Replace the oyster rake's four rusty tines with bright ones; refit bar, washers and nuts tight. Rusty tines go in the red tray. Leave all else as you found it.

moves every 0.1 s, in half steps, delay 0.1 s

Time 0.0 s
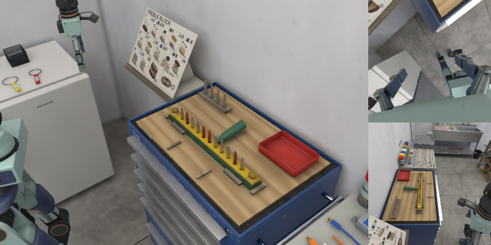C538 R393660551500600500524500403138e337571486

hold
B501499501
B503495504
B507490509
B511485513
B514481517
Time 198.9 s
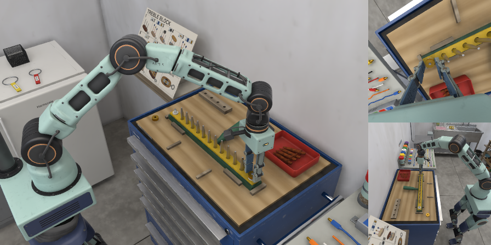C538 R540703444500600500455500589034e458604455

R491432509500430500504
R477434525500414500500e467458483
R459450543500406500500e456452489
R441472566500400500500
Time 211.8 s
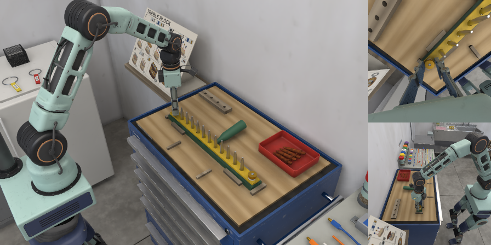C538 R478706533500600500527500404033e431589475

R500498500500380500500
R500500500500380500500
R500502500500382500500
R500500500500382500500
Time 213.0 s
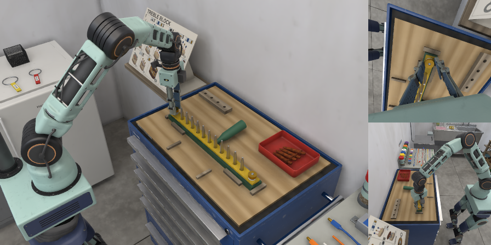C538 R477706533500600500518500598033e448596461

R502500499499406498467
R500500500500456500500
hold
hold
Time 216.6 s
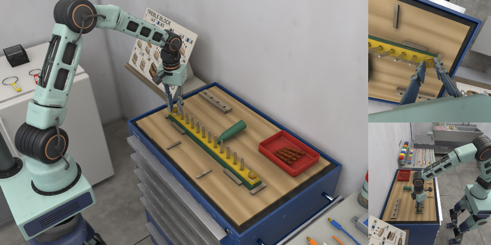C538 R478706533500600500409500540028e419590487

hold
R498500501
R498500501500490500500
R498500501500450500500
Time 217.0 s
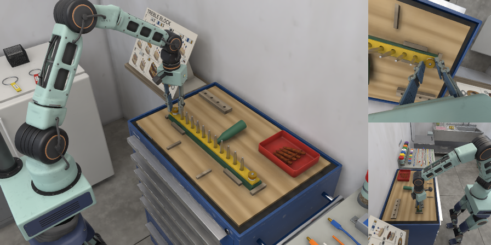C538 R479706533500600500408500540034e419590487

R500500500500406500500
R500500500500384500500
R500500500500380500500
R500500500500380500500
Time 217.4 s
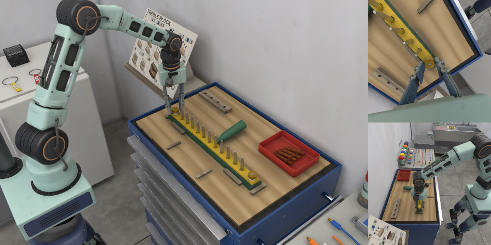C538 R478706533500600500404500472034e422589484

R501498502500380500500e527498473
R500498500502382499500
R502500499502380499500
R500500500500378500500
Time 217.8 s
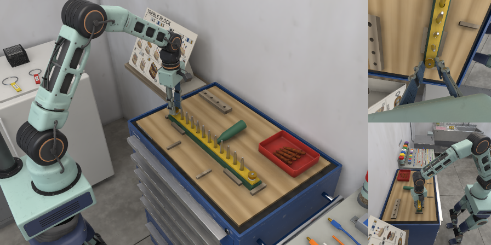C538 R478706533500600500462500408034e427589479

R500500500498380501500
R500500500500382500500
R500500500500380500500
R500500500500380500500
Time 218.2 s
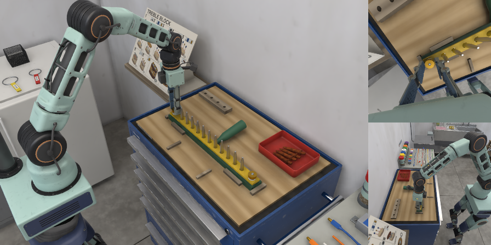C538 R478706533500600500548500412034e432589475

R500502500500380500500
R499502498500382500500
R499500498500380500500
R500500500500380500500e529510474
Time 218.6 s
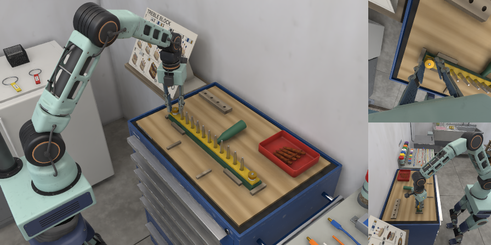C538 R478706533500600500599500483034e437590470

R500500500500380500500
R500500500499382498500
R500500500499382498500
R498500501500380500500
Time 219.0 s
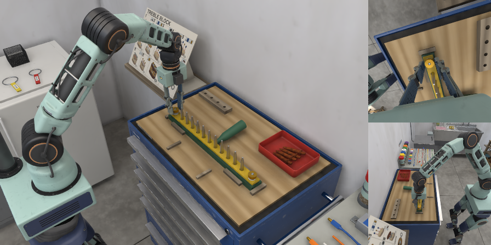C538 R477706533500600500567500575034e444593464

R500500500500382500500
R500500500500380500500e533522472
R500500500500390500466
R502500499500430500500
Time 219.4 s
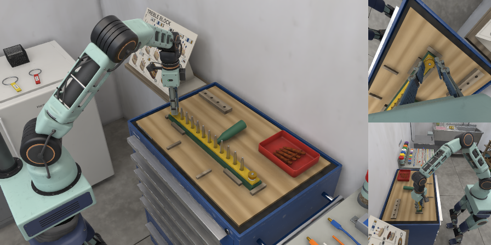C538 R477706533500600500486500599033e451597459

hold
hold
hold
hold
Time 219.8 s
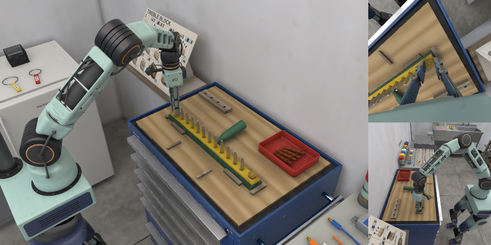C538 R477706533500600500475500597026e452598458

R499502498500508500500
R499502498500550500500
R499502498500594500500
R500502500500616500500
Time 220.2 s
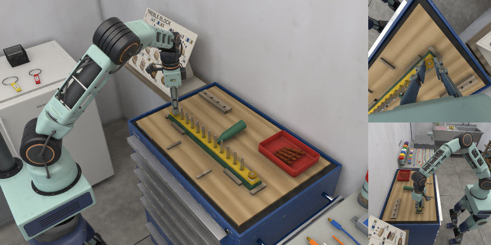C538 R478706533500600500499500600026e450597459

R500502500501620502500
R500502500501622502500
R500502500500622500500
R500502500500620500500
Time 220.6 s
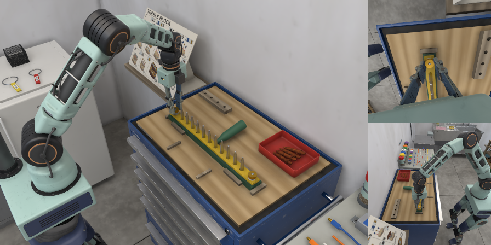C538 R478706533500600500578500563026e444593464

R500502500500618500500
R501500502500620500500
R501500502500620500500
R501500502501620502500e482496518
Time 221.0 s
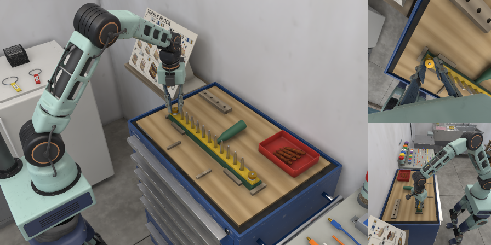C538 R478706533500600500595500468026e436590471

R501500502501620502500
R503500501501620502500
R503500501500620500500
R503500501500620500500
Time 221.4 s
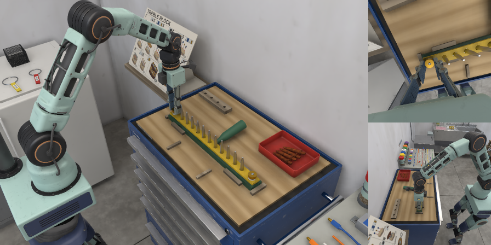C538 R478706533500600500544500410026e433589474

R503500501500618500500
R503500501500618500500
R502500499500620500500
R502500499500622500500
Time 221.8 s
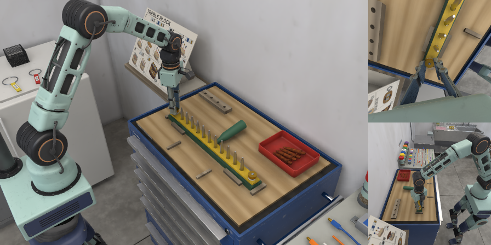C538 R478706533499600500458500409026e428589478

R502500499499620498500
R502500499497620499500
R502500499498620501500
R501500497500618500500
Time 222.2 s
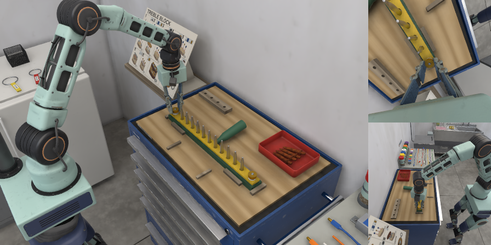C538 R478706533500600500403500477026e423589483

R501500497498610501500e484502517
R501500497498570501500
R501500497498526501500
hold
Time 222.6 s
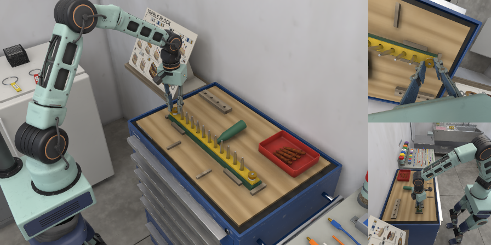C538 R478706533500600500408500540026e420590487

hold
R501500497500498500510
R501500497500498500507
hold
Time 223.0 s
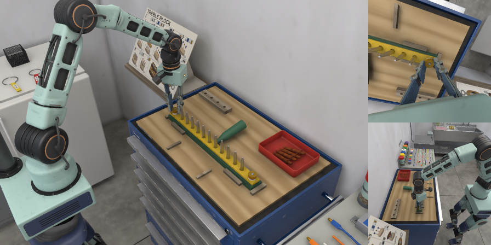C538 R478706533500600500409500540028e419590487

hold
R498500501500492500500
R498500501500450500500
R500500500500404500500
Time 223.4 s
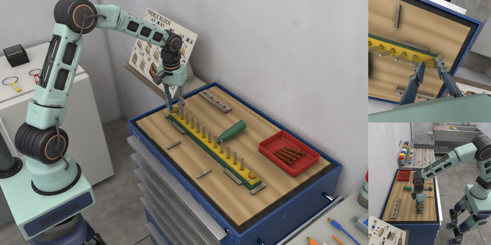C538 R478705533500600500406500534033e420589486

R500500500500384500500
R500500500500380500500
R500500500502382499500
R501500502502380499500
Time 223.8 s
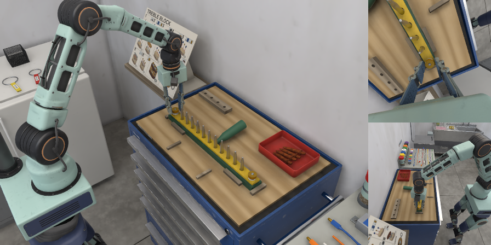C538 R478706533500600500413500452033e424589483

R500500500500380500500
R500500500500380500500
R500500500500380500500
R500500500500382500500e528502475
